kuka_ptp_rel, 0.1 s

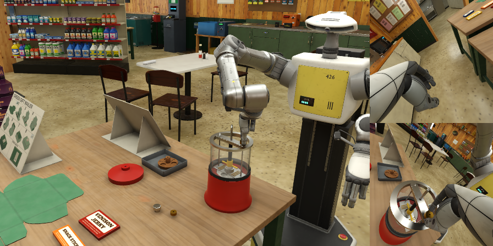R joints 107 32 -113 64 -50 107 8, 597 -108 294, 0 -2 -100, -84 -55 1, 9, tips 16 33 134, 17 68 135, 7 48 68, -11 47 60. L joints 82 76 -100 131 39 -64 101, 600 276 204, 0 0 -100, -99 -17 0, 30, tips 15 -27 134, 25 -73 135, 7 -74 135, -11 -44 71. Torso joints 680. Base. Camera 1568 411 794, -72 -59 -37, -64 77 0

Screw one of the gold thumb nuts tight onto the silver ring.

R: PTP_REL {A1 -1.30, A2 1.71, A3 0.38, A4 -0.07, A5 4.61, A6 -2.38, A7 9.40}
R: GRIP(0.0)
L: PTP_REL {A1 -0.02, A2 0.05, A3 0.00, A4 0.00, A5 -0.02, A6 0.05, A7 -0.01}
L: GRIP(30.4)
